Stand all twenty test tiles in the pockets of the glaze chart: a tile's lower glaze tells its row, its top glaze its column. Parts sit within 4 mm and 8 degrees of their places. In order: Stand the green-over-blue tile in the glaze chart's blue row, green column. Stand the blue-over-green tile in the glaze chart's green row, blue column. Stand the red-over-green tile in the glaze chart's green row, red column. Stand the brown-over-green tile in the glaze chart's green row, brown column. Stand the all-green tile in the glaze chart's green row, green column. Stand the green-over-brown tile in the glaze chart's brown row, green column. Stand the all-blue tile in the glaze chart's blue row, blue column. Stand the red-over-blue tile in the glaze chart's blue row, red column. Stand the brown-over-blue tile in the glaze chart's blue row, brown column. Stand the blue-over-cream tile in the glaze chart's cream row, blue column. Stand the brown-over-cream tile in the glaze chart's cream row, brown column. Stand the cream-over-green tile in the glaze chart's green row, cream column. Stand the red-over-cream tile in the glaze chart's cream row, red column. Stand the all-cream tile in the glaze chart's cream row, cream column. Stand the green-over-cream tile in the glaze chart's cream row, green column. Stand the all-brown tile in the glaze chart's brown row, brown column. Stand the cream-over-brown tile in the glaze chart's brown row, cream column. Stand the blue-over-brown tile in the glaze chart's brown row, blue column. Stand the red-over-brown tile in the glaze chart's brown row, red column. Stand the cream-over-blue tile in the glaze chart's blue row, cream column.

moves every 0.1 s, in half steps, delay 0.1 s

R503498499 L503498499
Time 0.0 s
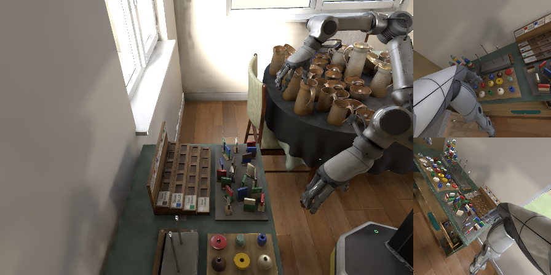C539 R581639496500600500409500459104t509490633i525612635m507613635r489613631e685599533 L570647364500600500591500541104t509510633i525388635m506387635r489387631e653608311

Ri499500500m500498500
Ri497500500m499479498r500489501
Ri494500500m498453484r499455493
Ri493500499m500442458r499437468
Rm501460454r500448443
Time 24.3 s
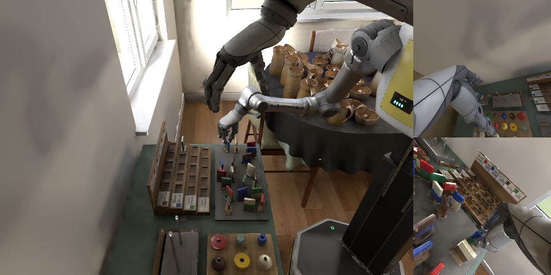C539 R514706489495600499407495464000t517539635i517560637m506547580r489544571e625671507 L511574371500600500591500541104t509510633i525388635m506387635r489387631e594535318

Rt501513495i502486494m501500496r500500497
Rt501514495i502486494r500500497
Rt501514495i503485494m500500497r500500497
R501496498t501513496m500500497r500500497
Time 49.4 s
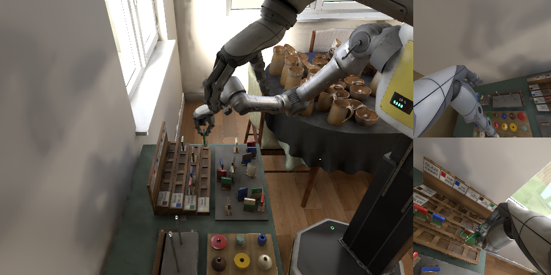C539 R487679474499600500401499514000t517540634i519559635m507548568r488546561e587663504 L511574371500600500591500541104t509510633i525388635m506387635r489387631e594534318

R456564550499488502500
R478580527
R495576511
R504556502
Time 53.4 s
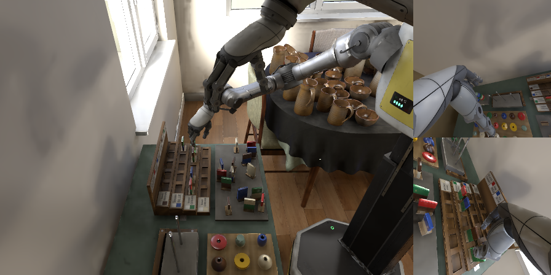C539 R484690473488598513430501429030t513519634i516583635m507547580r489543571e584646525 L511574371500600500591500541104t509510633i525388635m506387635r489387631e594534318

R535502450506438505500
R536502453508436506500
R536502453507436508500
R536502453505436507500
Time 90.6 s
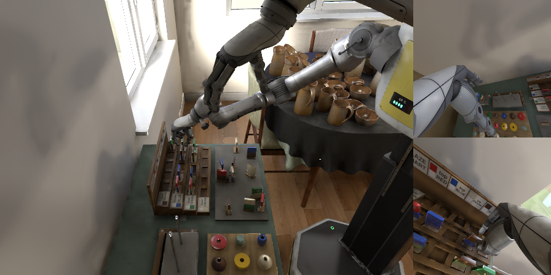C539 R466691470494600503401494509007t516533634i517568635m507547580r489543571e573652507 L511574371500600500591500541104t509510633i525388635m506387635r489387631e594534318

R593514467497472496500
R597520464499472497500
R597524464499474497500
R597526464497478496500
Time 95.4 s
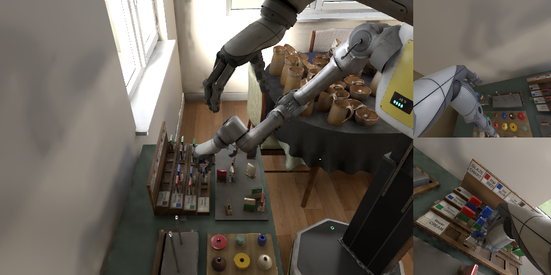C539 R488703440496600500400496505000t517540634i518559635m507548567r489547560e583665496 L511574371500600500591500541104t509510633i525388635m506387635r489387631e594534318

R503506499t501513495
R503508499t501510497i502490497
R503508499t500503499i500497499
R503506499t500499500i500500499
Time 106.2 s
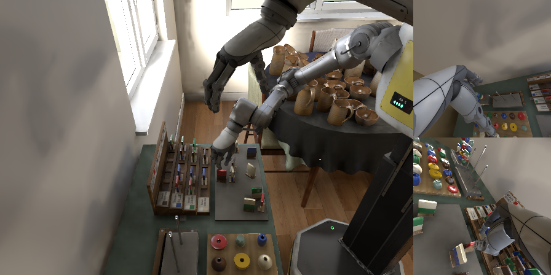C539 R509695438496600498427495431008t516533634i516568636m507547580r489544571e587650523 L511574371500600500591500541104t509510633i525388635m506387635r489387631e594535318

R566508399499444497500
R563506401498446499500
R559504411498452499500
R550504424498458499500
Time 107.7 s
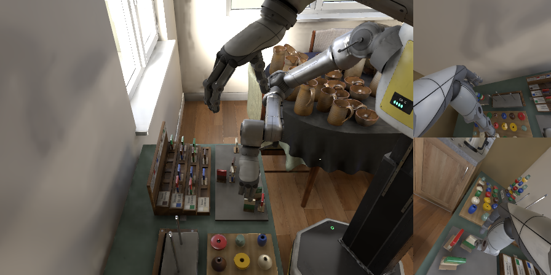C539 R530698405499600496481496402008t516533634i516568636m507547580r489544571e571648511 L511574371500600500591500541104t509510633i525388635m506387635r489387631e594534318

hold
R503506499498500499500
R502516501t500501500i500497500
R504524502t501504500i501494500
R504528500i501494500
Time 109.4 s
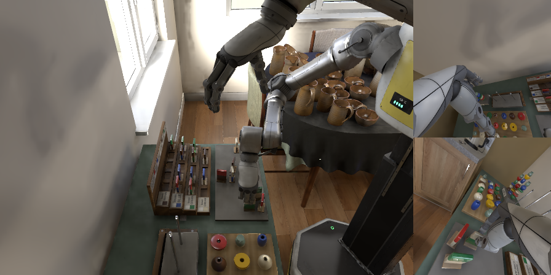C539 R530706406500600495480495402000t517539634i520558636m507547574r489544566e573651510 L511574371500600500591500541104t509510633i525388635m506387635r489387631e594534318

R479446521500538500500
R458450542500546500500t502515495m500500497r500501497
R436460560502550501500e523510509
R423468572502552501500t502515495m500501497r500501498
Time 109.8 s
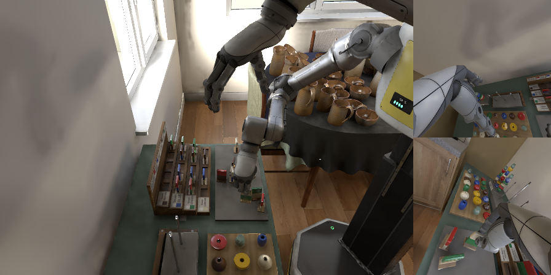C539 R525696410499600495457495410000t517539634i520558636m507547571r489545562e578653512 L511574371500600500591500541104t509510633i525388635m506387635r489387631e594534318

R421472573500552500500
R420472575502550501500
R421472573502550501500
R421472573502550501500
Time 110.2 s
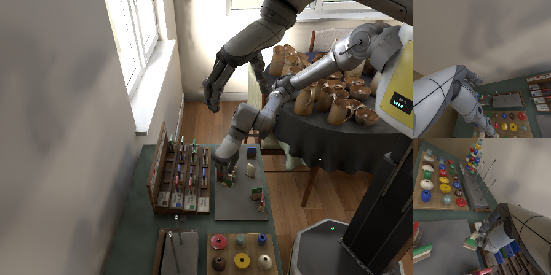C539 R508690426498600496427496432000t517539634i520558636m507548568r489546561e581653514 L511574371500600500591500541104t509510633i525388635m506387635r489387631e594534318

R421472573502550501500
R420472575502550501500
R421472573502550501500
R424478570502548501500
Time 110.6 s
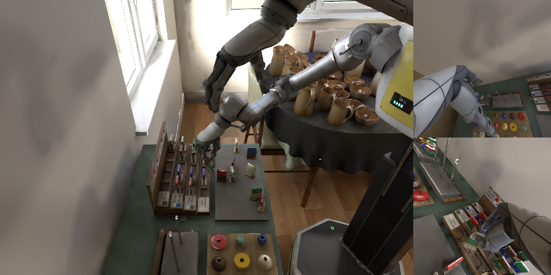C539 R491685441497600497407496462000t517539634i520558636m507548568r489546561e579653512 L511574371500600500591500541104t509510633i525388635m506387635r489387631e594534318

R432492563502546501500
R453526542502538501500
R476558522504528502500
R492566507504520502500
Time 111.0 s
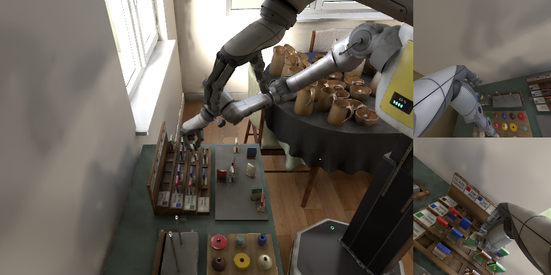C539 R476685454497600498400497494000t517539634i520558636m507548568r489546560e575654507 L511574371500600500591500541104t509510633i525388635m506387635r489387631e594534318

R500558500502512501500t504515495r500501500
R502542496501508503500t504515495
R503524499t505515495
R503508499t505515495
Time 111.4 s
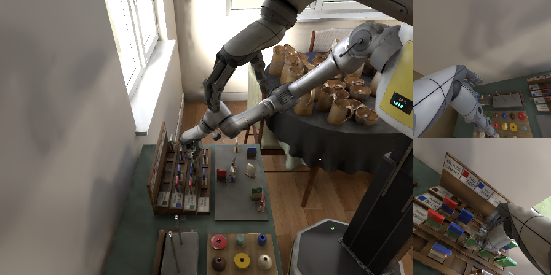C539 R475698455497600499400497505000t517539634i520558636m507548568r489547560e577659502 L511574371500600500591500541104t509510633i525388635m506387635r489387631e594534318

Rt505515495
Rt505515495
Rt505515495
Rt505515495
Rt505515495
Rt506515495
R503496499t506515495
Rt506515495
Rt506515495
Rt506515495
Rt506515495
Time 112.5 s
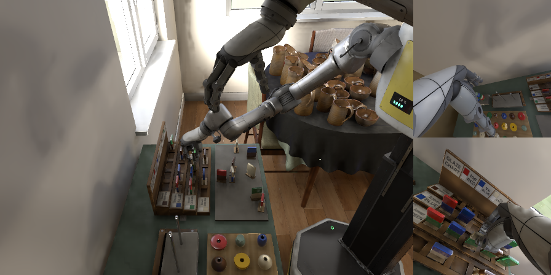C539 R475699455496600500400496505000t517539634i520558636m507548568r489547560e578659501 L511574371500600500591500541104t509510633i525388635m506387635r489387631e594534318

Rt506514495i500485494
Rt507514495i500486494
Rt507514496i501486495
Rt507514496i502488496
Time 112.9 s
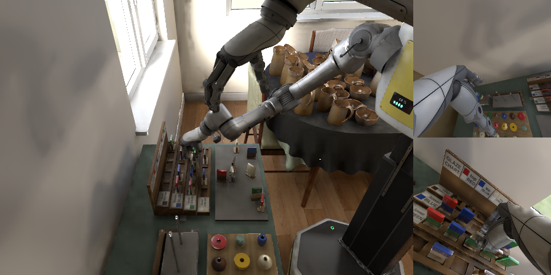C539 R475699455496600500400496505000t517539634i518558636m507548568r489547560e578659501 L511574371500600500591500541104t509510633i525388635m506387635r489387631e594534318

Rt507513496
Rt506513496i502487495
Rt506512496
Rt506512496
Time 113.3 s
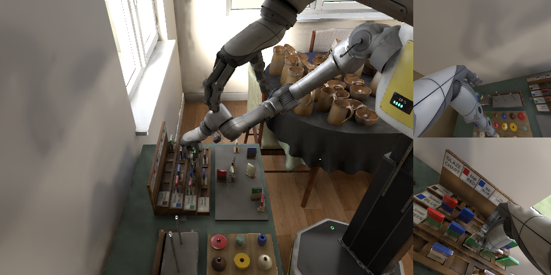C539 R475699455496600500400496505000t517540634i517559636m507548568r489547560e578659501 L511574371500600500591500541104t509510633i525388635m506387635r489387631e594534318

R504498500500502504500t506512496
R506500501498502508500t506512496
R506502501499502511500t506512496
R506504501t506512496
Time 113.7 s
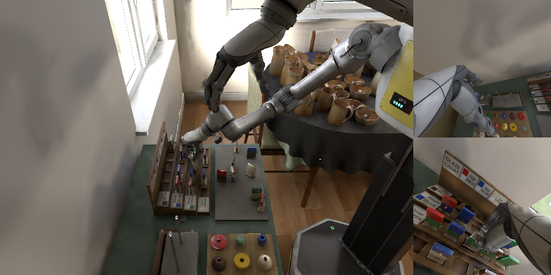C539 R475699456492600499400493506000t517540634i517559636m507548568r489547560e579660501 L511574371500600500591500541104t509510633i525388635m506387635r489387631e594534318

R504504500t506512496
R503506499t506512496
R501508498t506512496
R503508499t503506498i501494498
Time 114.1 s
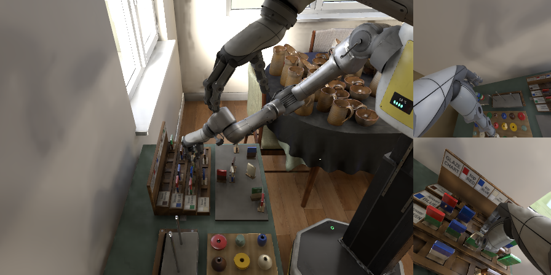C539 R475701456491600499401491507000t517539634i517559636m507548568r489547560e581661501 L511574371500600500591500541104t509510633i525388635m506387635r489387631e594534318

R503506499t500500501i500499500
R503504499t500499500i500501500
R503500499
Rt500500499i500501499
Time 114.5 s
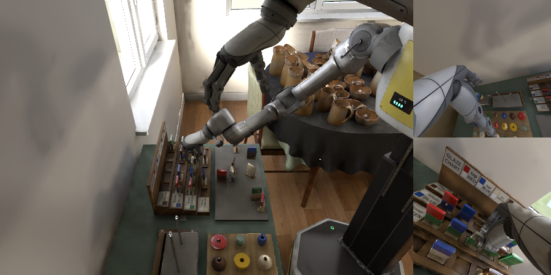C539 R475703456490600499401491507000t516537635i517560636m507548568r489547560e581662500 L511574371500600500591500541104t509510633i525388635m506387635r489387631e594534318

Rt500499500i500501500
Rt499496500i499506500m500500501
Rt499493500i499509500m500500502r500498505
Rt499496500i499506500m500499508r500497507
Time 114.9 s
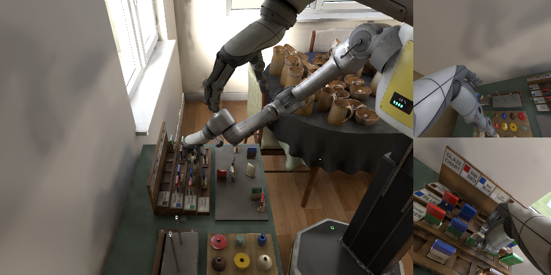C539 R475703456491600499401491507005t516535634i517563636m507548568r489547561e581662500 L511574371500600500591500541104t509510633i525388635m506387635r489387631e594534318

Rt500499500m500499505r500497507
R503496499t500502500m500497505r500499506
R503494499m500499504
R503486499m500499504e493492505
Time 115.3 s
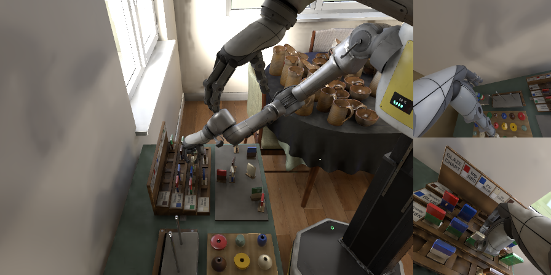C539 R475703456491600499401491507008t516533634i516568636m507546575r489543570e581662500 L511574371500600500591500541104t509510633i525388635m506387635r489387631e594534318

R503474499r500500501
R508462497m500501502
R519454489
R537462473
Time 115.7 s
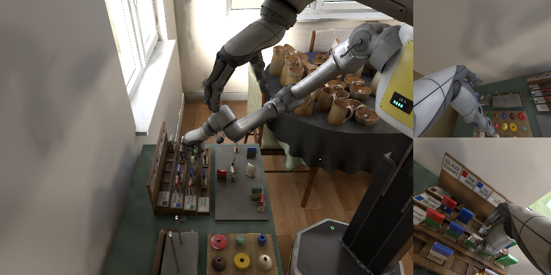C539 R476697455490600499401490507007t516534634i516568636m507546579r489543571e581660502 L511574371500600500591500541104t509510633i525388635m506387635r489387631e594534318

R562482454m500501501
R579500442
R586504437
R587504435500504500500e536530471
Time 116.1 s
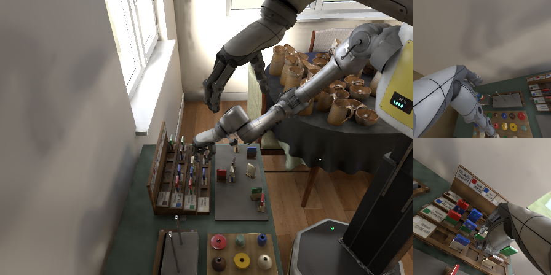C539 R489694446490599499401490507008t516534634i516568636m507547580r489543571e585664500 L511574371500600500591500541104t509510633i525388635m506387635r489387631e594534318

R587506433501506498500e533530465
R588508436500508496500e534530457
R587506435500508496500e535528450
R587504433502508496500e534526448
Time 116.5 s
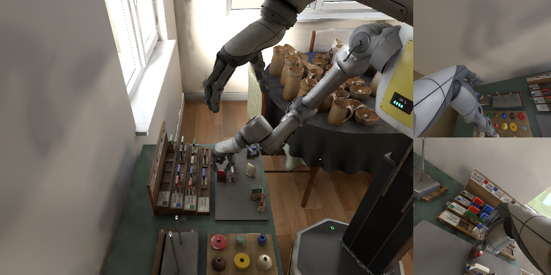C539 R507695433491600499401491511008t516534634i516568636m507547580r489543571e594670494 L511574371500600500591500541104t509510633i525388635m506387635r489387631e594535318

R588506436502510496500e535526446
R588506436500510496500e536524444
R587506435500508496500
R584506436502508496500
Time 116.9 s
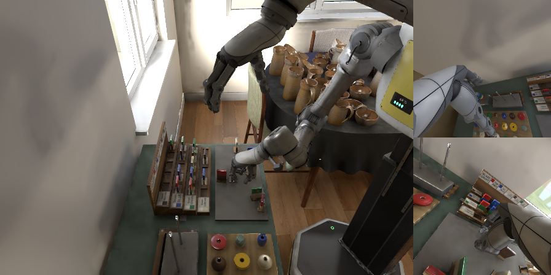C539 R525697420493600500402493518008t516534634i516568636m507547580r489543571e603676483 L511574371500600500591500541104t509510633i525388635m506387635r489387631e593534318

R580506441502508496500
R565504452499506497500
R545502466499504497500e514506471
R524500483e502502483
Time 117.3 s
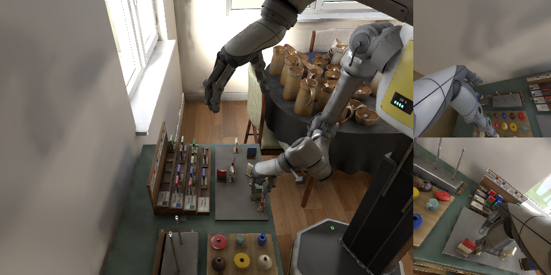C539 R540698408495600501403495523008t516534634i516568636m507547580r489543571e612679473 L511574371500600500591500541104t509510633i525388635m506387635r489387631e593534318

Re498500490
R503498499
hold
hold
R503508499500502500500
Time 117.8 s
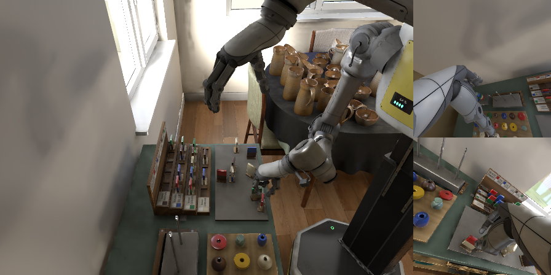C539 R542698407495600501403495523008t516534634i516568636m507547580r489543571e612680471 L511574371500600500591500541104t509510633i525388635m506387635r489387631e593535318

R503518499t500502500i500496500
R502526501t501505500i501493500
R502528501i501493499
R502524501t501505500i501493499
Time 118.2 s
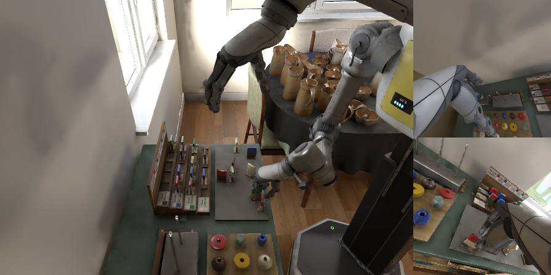C539 R542702407496600501403495524004t516536634i517564636m507547580r489543571e614680471 L511574371500600500591500541104t509510633i525388635m506387635r489387631e593535318

R502516501t501504500i501494500
R503510499500500500500t500501499i500498499
R503506499t500506498i501493497m500500499r500500499
R503504499t501511496i502488495m500500496r500500497
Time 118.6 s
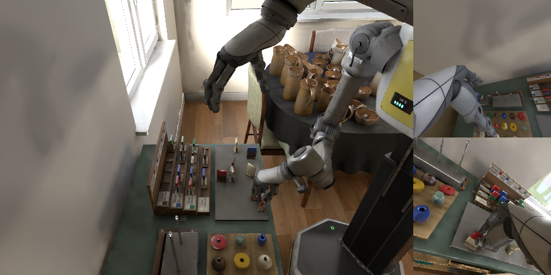C539 R542705407496600501403495524000t517539635i517560637m507547580r489543571e615680472 L511574371500600500591500541104t509510633i525388635m506387635r489387631e593535318

Rt501513496i502487495
Rt501513496i502486495m500500497r500500497
Rt501513496m500500497r500500497
R502498501t501513496m500500497r500500497
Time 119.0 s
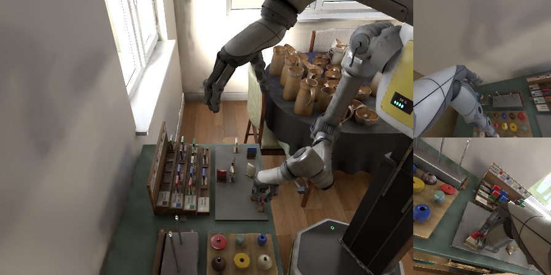C539 R542706407496600501403496524000t517540634i517559635m507547576r489543568e615680472 L511574371500600500591500541104t509510633i525388635m506387635r489387631e593535318

R502486501t501512496m500500497r500500497e487498498
R502468501t501513496m500500497r500501497
R500434500t501513496m500500497r500501497
R495412502t501513496m500500497r500501497
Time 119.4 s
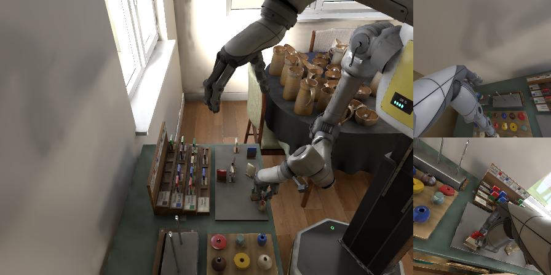C539 R542703407496600501403496524000t517540634i517559636m507547572r489544564e614680472 L511574371500600500591500541104t509510633i525388635m506387635r489387631e593535318

R477412507t501513496m500500497r500501498e450492474
R454430513t501513496m500501497
R426466524503498499500t501513496r500502499
R407496533500496500500t501513496
